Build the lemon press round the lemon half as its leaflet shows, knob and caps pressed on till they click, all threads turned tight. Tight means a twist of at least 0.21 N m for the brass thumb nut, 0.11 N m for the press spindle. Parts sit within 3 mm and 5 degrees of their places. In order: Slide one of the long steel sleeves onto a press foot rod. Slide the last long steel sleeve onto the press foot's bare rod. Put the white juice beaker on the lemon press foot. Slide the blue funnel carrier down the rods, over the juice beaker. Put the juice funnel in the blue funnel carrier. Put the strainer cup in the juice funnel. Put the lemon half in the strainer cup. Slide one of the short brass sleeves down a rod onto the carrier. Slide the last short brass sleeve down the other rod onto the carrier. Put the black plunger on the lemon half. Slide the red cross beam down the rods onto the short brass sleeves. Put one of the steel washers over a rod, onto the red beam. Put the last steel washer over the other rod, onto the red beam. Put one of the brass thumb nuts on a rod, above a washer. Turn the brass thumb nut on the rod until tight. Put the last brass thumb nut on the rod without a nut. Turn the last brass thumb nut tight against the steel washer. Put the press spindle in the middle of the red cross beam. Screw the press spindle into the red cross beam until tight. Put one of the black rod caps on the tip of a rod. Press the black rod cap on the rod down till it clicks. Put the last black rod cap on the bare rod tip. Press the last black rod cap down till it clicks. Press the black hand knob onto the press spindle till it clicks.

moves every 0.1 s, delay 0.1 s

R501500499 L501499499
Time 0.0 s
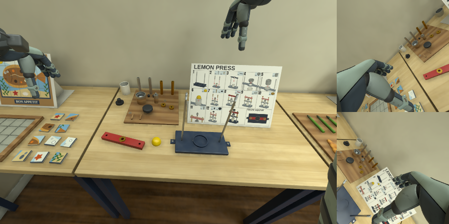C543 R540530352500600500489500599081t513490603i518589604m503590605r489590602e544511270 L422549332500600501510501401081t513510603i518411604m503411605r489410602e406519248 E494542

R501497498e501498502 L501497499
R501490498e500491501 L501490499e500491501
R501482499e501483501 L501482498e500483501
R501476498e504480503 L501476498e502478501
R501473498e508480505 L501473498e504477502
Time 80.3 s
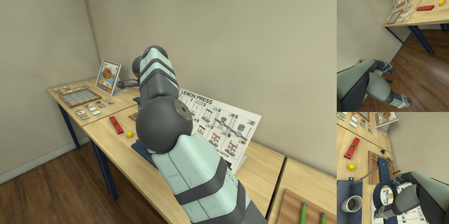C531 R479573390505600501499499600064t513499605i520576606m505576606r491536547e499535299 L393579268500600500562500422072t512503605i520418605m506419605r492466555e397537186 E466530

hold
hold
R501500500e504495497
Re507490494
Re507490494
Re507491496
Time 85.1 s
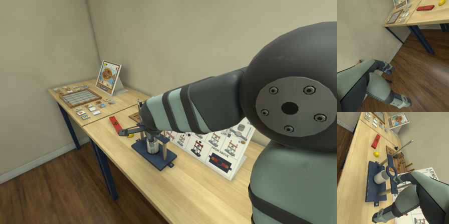C531 R486592351501600500489500599081t513492603i520586605m505588606r491534555e534511281 L393579268500600500562500422072t512503605i520418605m506419605r492466555e397537187 E466530

R517511467500497500500e549507529
R514514474500497501500e534510526
R509515488e516510522
R504511497e504507515
R501505500
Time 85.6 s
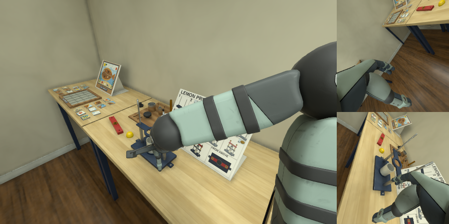C531 R491599340500600501485499599081t513492603i520586605m505588606r491534555e549515293 L392579268500600500562500422072t512503605i520418605m506419605r492466555e396537187 E466530

hold
hold
hold
hold
hold
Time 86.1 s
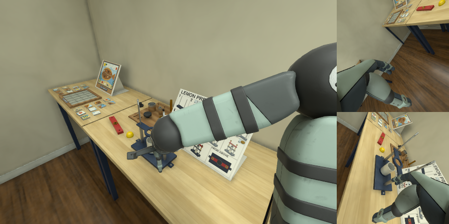C531 R491599340500600501485499599081t513492603i520586605m505588606r491534555e549516293 L392579268500600500562500422072t512503605i520418605m506419605r492466555e396537187 E466530

R500499501
hold
hold
hold
R501497499 L501496499
R501490499e500491501 L501490499e500490501
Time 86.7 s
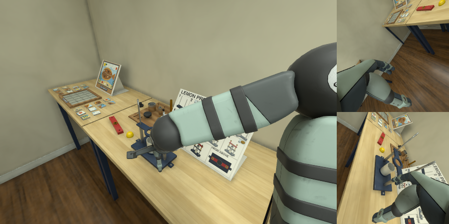C531 R491599341500600501485499599081t513492603i520586605m505588606r491534555e549515293 L392578268500600500562500422072t512503605i520418605m506419605r492466555e397537186 E466530

R501482499e500482501 L501482499e500482501
R501477499e500479500 L501476499e501478501
R502476499e501480499 L501476499e501479501
R501477500e500480500 L502477500e501479501
R501480500e499480501 L502479500e500479501
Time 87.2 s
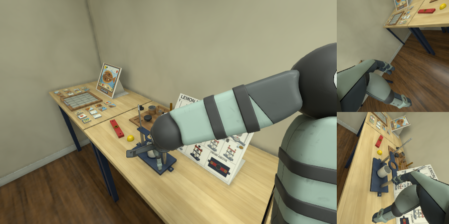C531 R491597341500600501485499599081t513492603i520586605m505588606r491534555e550515292 L393577268500600500562500422072t512503605i520418605m506419605r492466555e397537187 E466530

R501481500e499480501 L501480500e499480501
R501480499e499480501 L501480499e499481501
R501483499e498481502 L501483499e498482500
R501491499500499500500e497486504 L501491499e498487500
hold
